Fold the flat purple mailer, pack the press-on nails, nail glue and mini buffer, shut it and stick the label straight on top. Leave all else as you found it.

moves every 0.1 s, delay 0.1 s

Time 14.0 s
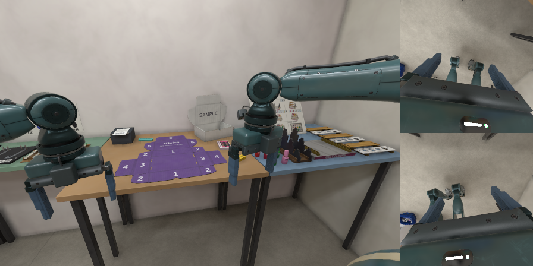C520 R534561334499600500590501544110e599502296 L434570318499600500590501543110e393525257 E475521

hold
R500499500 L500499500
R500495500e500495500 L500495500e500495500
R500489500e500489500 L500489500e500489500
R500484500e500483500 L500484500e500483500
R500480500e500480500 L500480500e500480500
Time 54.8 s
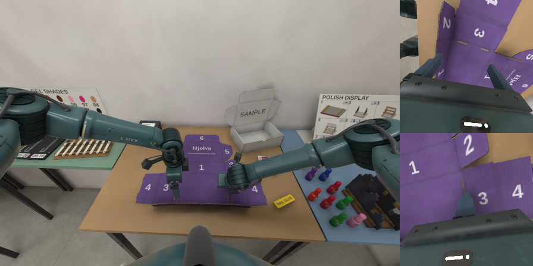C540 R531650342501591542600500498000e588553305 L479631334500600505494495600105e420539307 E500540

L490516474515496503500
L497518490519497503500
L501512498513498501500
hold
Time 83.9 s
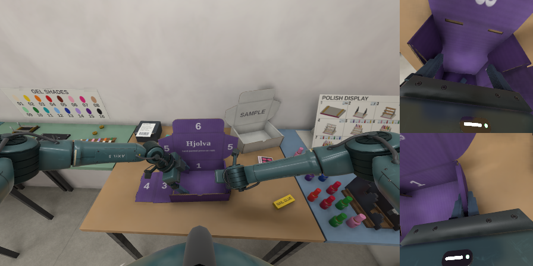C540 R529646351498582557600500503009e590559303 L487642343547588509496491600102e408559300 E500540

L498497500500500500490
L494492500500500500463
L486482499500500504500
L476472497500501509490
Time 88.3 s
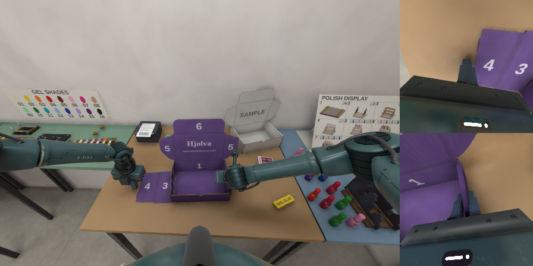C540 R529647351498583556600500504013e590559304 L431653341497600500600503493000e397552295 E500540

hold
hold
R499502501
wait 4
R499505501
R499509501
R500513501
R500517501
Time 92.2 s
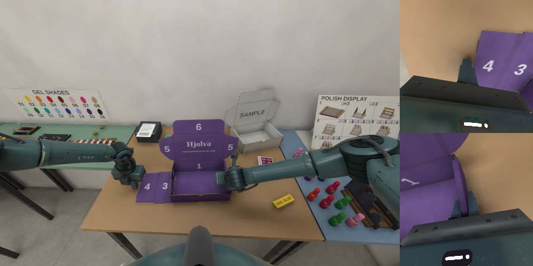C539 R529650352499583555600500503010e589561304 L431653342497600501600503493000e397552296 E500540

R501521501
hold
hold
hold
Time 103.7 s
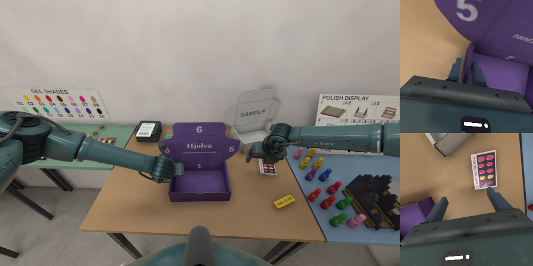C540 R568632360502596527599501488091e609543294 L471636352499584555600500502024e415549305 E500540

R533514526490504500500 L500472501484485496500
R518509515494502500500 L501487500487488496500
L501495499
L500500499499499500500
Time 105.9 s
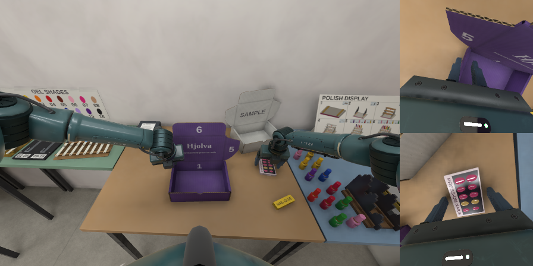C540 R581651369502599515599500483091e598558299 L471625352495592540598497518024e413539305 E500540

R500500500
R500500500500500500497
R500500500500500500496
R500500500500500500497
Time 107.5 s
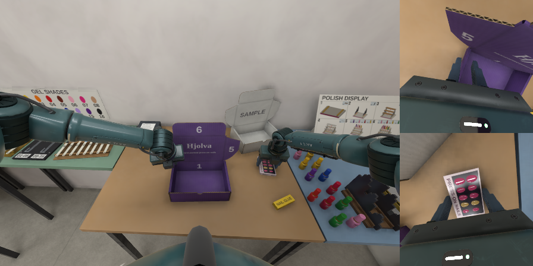C540 R581652369503599515599500484071e598558299 L471626352495592540598497518024e413539305 E500540

hold
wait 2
R499484499 L489500487498498499500
R497468496500503500500 L476500473495496499500
R489458483501511500500e521466492 L467499463494494498500e469490482
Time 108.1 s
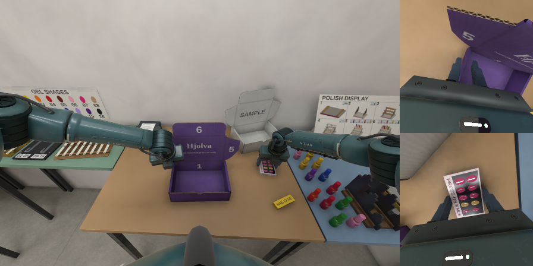C540 R581650368503599515599500484070e599557299 L470626350495592539598497519024e411539304 E500540

R480461467500519500500e522464489 L465499461493494498500e466491479
R474463456500525501500 L471500466494495498500
R470465452500528501500 L479501476495496499500
R463468453499531501500 L489500488
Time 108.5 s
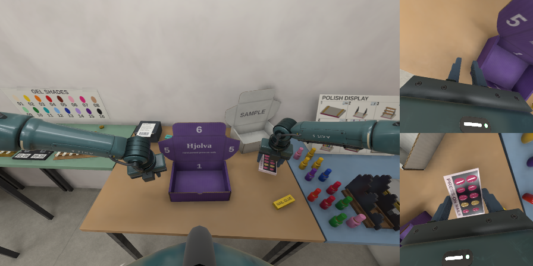C540 R575635360506599515594500466070e608543295 L458625336495595531596496526024e398536296 E500540

R456474458499532500500
R445486470499531500500
R436498483500531500500e458500530
R431507494500531501500
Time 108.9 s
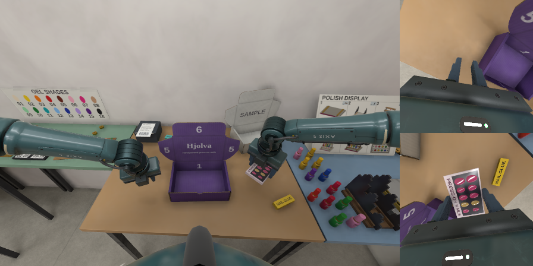C540 R556623341512599511567500425070e606537296 L454625332495596528596496529024e395536294 E500540

R431509503500530501500 L500500500
R432510507500529501500
R436510508500528500500
R447508506500523500500
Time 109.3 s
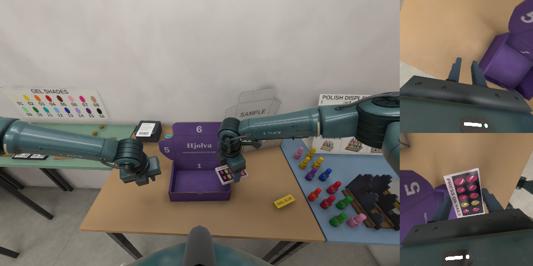C540 R528625340515599505529500404070e582541309 L454625332495596528596497529024e395535294 E500540

R461506505500517501500
R480503503501509501500
R493501502
hold
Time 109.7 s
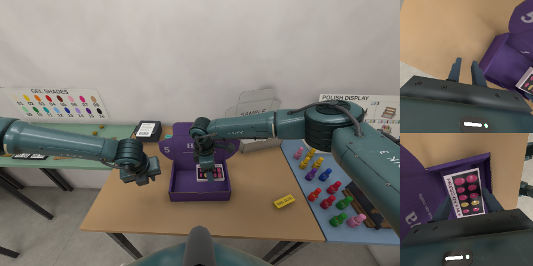C540 R511628342516599500504499400070e565546312 L454625332495596528596497529024e396536294 E500540

R501500500
R501503500
R502521503
R503540504
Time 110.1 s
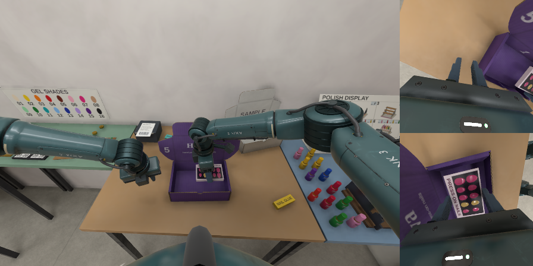C540 R510629342516599501503500400070e565547312 L454625332495596528596497529024e395536294 E500540

R502546503
R501540502
R500530500
R500521500
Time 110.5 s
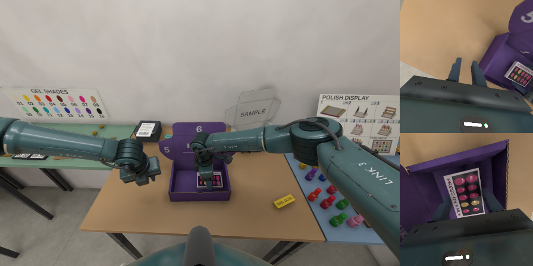C540 R511643343516599500503500400070e561557310 L454625332495596528596497529024e395536294 E500540

R500510500
R500503500500501500500
hold
hold
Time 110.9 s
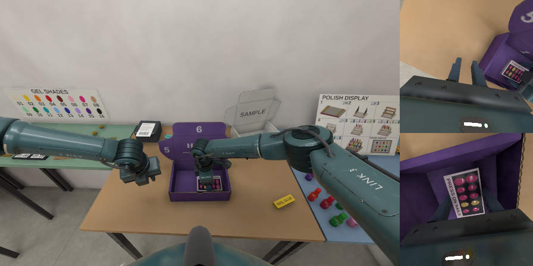C540 R511651343516599501503500400070e559560310 L454625332495596528596497529024e395536294 E500540

R500501500500500500509 L500500477496494498500
R500499500 L500500455493487497500
R500485500 L499500450493486497500
R500466500e510476505 L499500460494488498500e492501495
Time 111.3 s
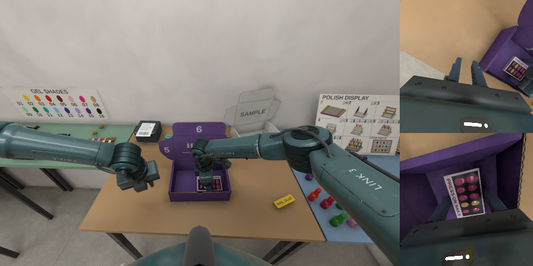C540 R511651343516599500503499400079e559560309 L454625323495597523593496537024e393536292 E500540

R500451500e514467505 L500500477496493498500
R502447498500498501500e517465504
R514457488499490502500 L500501499499500500500
R525473478498481503500
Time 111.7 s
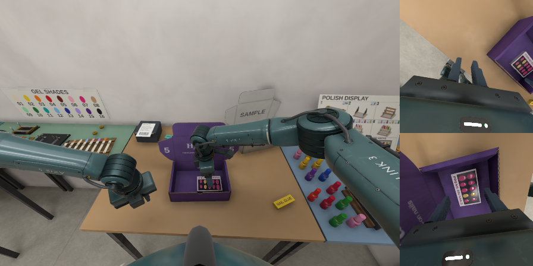C540 R511636343516599501503500400079e565549312 L454625312495598517588496547024e391537290 E500540

R528487476497479504500
R522494481498483503500
R513497489499490502500
hold
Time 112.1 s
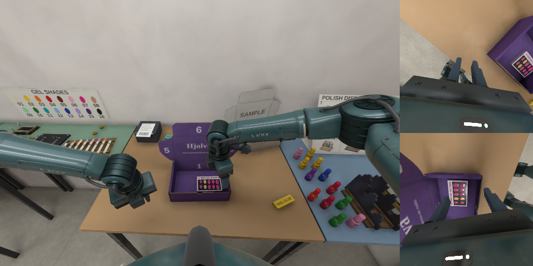C540 R520626335510599502527499404079e581542309 L454625312495598517588496547024e391537291 E500540

R500501500499499500500
hold
hold
R500500500 B500500499
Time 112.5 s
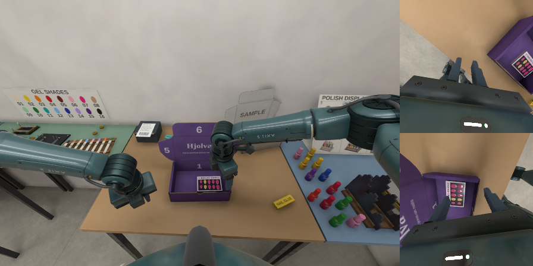C540 R522625334509600502533499406079e583542308 L454625312495598517588496547024e391537290 E500540

B502501493
B505503480
B509505465
B512506452
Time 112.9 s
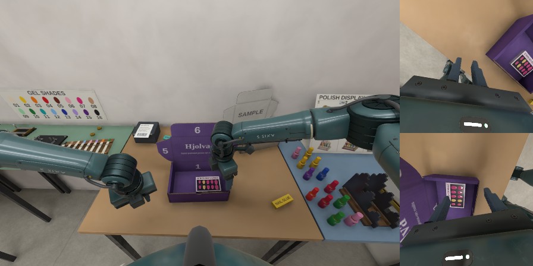C540 R522625334509600502533499406079e583542309 L454625312495598517588496547024e391537291 E500540

L500500500 B514507441
B516508432
B518509426
R500500500 B520510423
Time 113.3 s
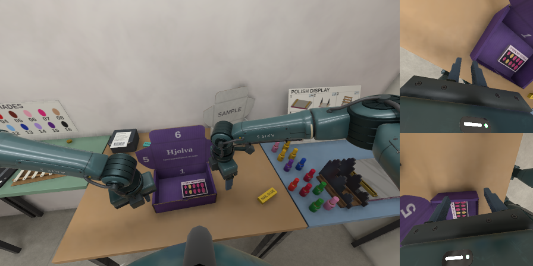C540 R522625334509600502533499406079e583542309 L454625312495598517588496547024e391537291 E500540

B519510424
B518509427
B516508433
B514507442
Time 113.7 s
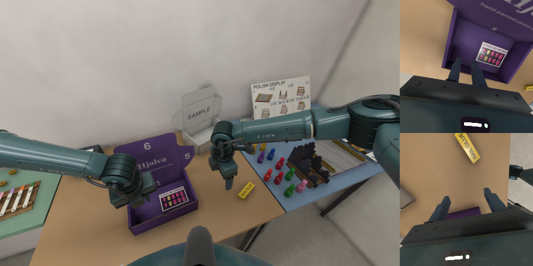C540 R523625334509600502533499406079e583542308 L454625312495599516588496547024e391537290 E500540

B512506454
B508505467
B505503481
hold
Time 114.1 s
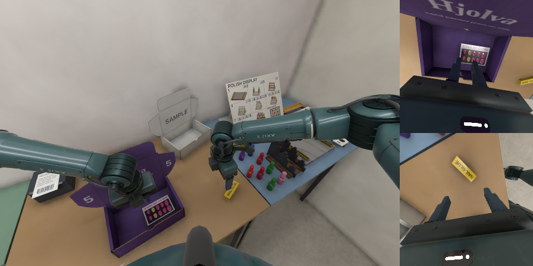C540 R522625334509600502533499406079e583542308 L454625312495599516588496547024e392537292 E500540

hold
hold
hold
hold
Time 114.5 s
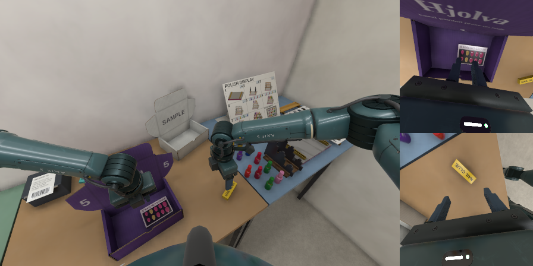C540 R522625334509600502533499406079e583542309 L454625312495598517588496547024e391537290 E500540

R502502501501514500467 L484490492499497499523
R503505501501528501500 L467479484497495499500
R503506501501535501500 L453470478496493499500e454495441
R503505501502536501500 L447466475496491498500e454503424
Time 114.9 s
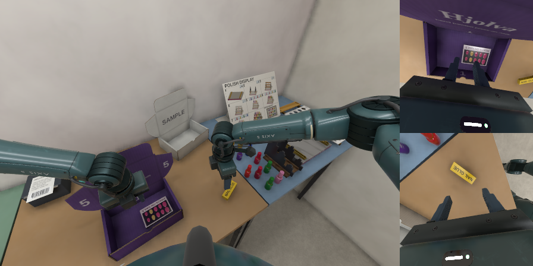C540 R523626334509600501515499401067e583543308 L447621308496599515586496550037e384535283 E500540

R504505502502535501500 L443464473496491498500e461506413
R504506502502535501500 L443464472495491498500
R504505502502535501500 L445464472495491499500
R504506502502535501500 L444465473495490499500
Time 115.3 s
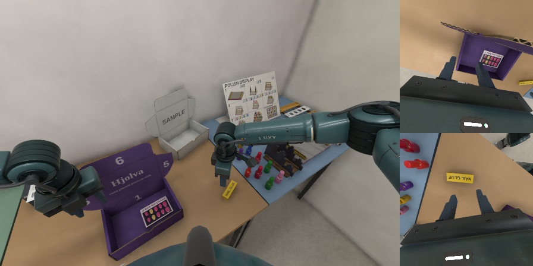C540 R525628335508600499464502407046e584545308 L425606298498600509579497561047e368538248 E500540

R504506502502535502500 L441469479495488498500
R504506502501535502500 L440477490495484498500
R504505502501535501500e502503499 L451499516496479499500
R504505502501535501500e502502499 L464522541497474500500
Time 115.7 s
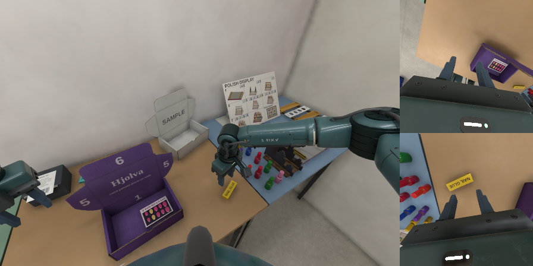C540 R526631335505600498427503432046e586548307 L404595289500600503569498572047e368548222 E500540

R504506502502535501500e504503498 L474536556498473501500
R504507502502535501500e504504498 L480540559500474501500
R503506501501535501500 L483541560501475501500
R504505502501536501500 L483541560501475501500
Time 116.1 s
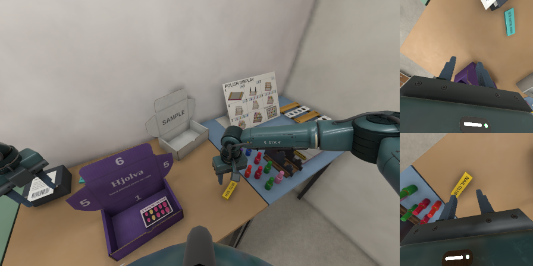C540 R528634336503600498402502482046e588549306 L389606308501600499536500593047e367541238 E500540

R504505502502536501500 L483541560501475501500
R504506502502534501500 L484540559501475501500e523501566
R503506501501532501500 L485540558501475501500e529508565
R503504502501528501500 L486538555501477501500
